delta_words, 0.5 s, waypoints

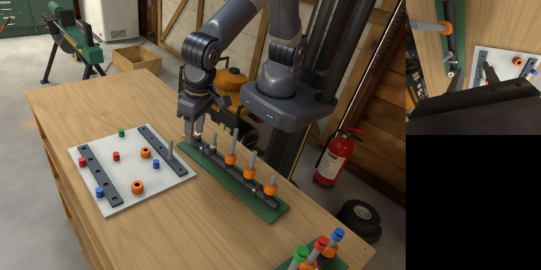R 19 441 590, 1 100 1, -47 1 -88, 46. Base. Camera 577, 6 60 80, 100 -10 0

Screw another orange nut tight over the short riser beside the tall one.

R left 32 down 14 near 24 tipnear 1 ccw 34
